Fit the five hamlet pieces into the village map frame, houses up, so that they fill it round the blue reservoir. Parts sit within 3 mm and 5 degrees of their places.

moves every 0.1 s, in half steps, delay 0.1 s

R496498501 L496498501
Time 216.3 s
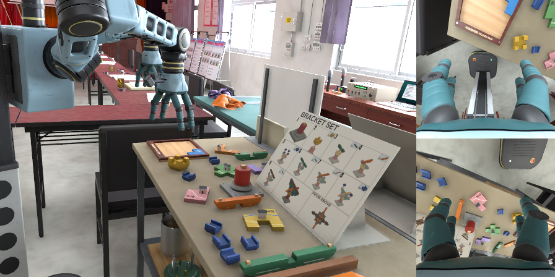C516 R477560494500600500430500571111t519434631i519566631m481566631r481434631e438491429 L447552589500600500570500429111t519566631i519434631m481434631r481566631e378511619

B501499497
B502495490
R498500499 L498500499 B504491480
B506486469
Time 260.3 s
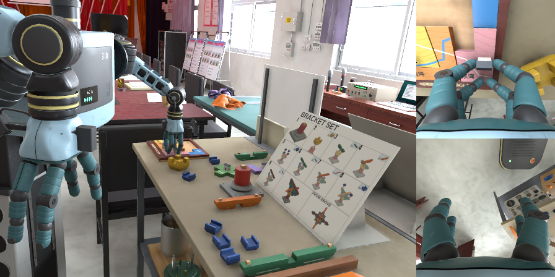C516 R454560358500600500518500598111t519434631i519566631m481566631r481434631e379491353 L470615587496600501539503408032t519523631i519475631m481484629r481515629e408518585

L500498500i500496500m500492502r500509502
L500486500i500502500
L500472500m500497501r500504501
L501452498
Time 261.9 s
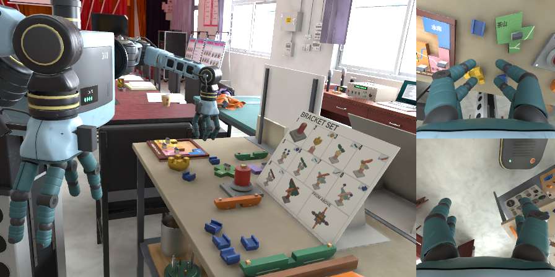C516 R454560358500600500518500598111t519434631i519566631m481566631r481434631e379490353 L508592562498600500564501423031t519524631i519476631m481477631r481523631e438521590

L590546437499472496500
L569554452501478496500
L545558466501486496500
L524552482
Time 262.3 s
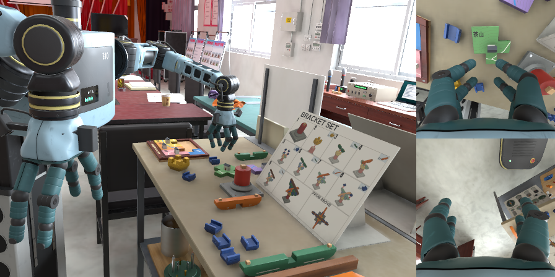C516 R454560358500600500518500598111t519434631i519566631m481566631r481434631e379490353 L520600554499600500572501431031t519524631i519476631m481477631r481523631e453523587

L508544492
L502530500
L500520500
hold
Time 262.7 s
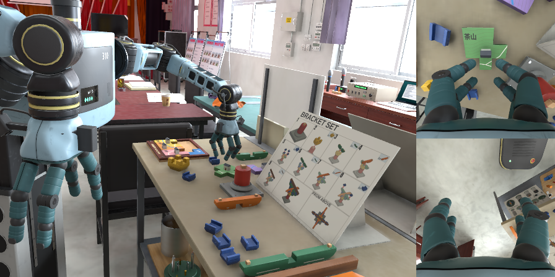C516 R454560358500600500518500598111t519434631i519566631m481566631r481434631e379490353 L521605553500600500572500431031t519524631i519476631m481477631r481523631e456524586

hold
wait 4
L496498501
hold
hold
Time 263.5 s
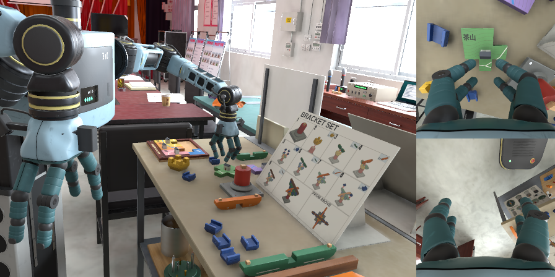C516 R454560358500600500518500598111t519434631i519566631m481566631r481434631e379490353 L520605553500600500572500431031t519524631i519476631m481477631r481523631e456524586

hold
L497514503t500503500i500497500m500497500r500503500
L497528503
L497544503
L496550501
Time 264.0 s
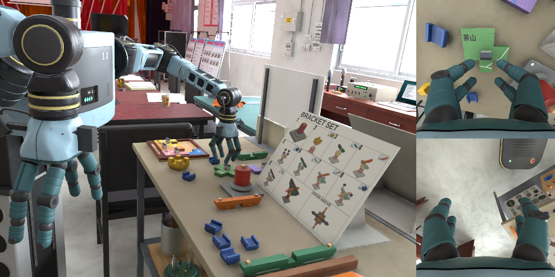C516 R454560358500600500518500598111t519434631i519566631m481566631r481434631e379490353 L520609554500600500572500431037t519527631i519474631m481474631r481526631e457525586

L498548500m500499500
L498540500
L498526500
L498516500
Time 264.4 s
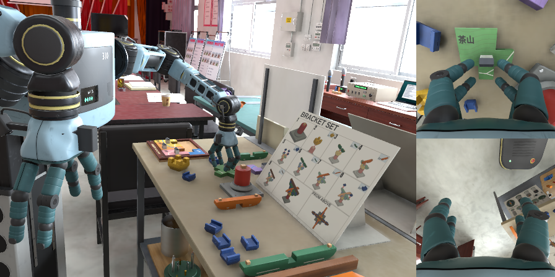C516 R454560358500600500518500598111t519434631i519566631m481566631r481434631e379490353 L520615554500600500572500431037t519527631i519473631m481474631r481526631e459526585

hold
hold
hold
hold
Lt500488500i500512500m500512500r500489500
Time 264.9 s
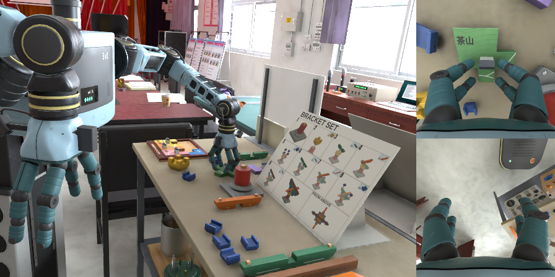C516 R454560358500600500518500598111t519434631i519566631m481566631r481434631e379490353 L520616554500600500572500431037t519527631i519473631m481474631r481526631e460527584

hold
Lt500488500i500512500m500512500r500489500
Lt500497499i500505499m500505499r500496499
Lt500490496i500517493m500515494r500485494
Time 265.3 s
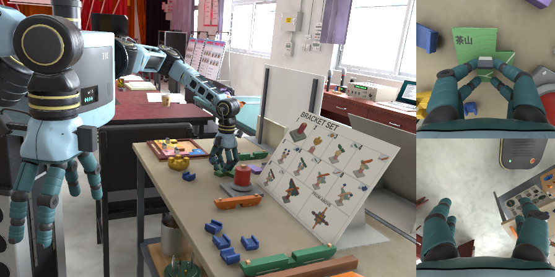C516 R454560358500600500518500598111t519434631i519566631m481566631r481434631e379490353 L520616554500600500572500431018t519517631i519482632m481486631r481515631e459527585

Lt500481491i500529485m500526486r500474486
Lt500477488i500534480m500529482r500470482
Lm500521486r500479486
L498492500t500477488i500535479m500522486r500478486
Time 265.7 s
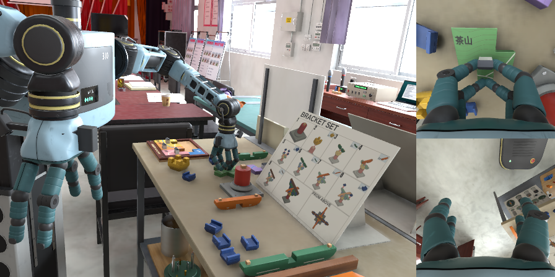C516 R454560358500600500518500598111t519434631i519566631m481566631r481434631e379490353 L520616554500600500572500431015t519515630i519484631m481495626r481506626e459527584

L498482500t500477489
L498464500
L497444503
L489424515500502500500
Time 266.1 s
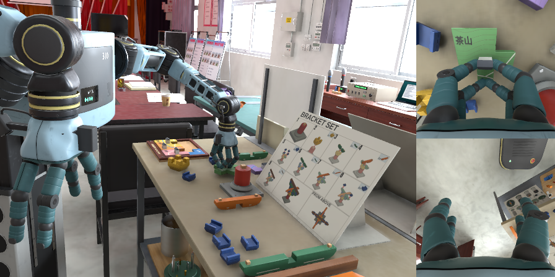C516 R454560358500600500518500598111t519434631i519566631m481566631r481434631e379490353 L520611554500600500572500431015t519515630i519483631m481495627r481506626e458526585

L476410535500506500500
L457414562500510500500
L437434589500516500500
Re498500500 L426458609500518500500e389484519
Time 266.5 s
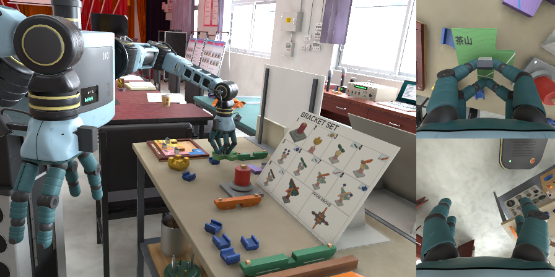C516 R454560358500600500518500598111t519434631i519566631m481566631r481434631e379490353 L515599561501600500569500428015t519515630i519483631m481495627r481506626e447522589

L418480621500520500500
L417490623499520502500
L415496624500520502500
L415496624500522502500
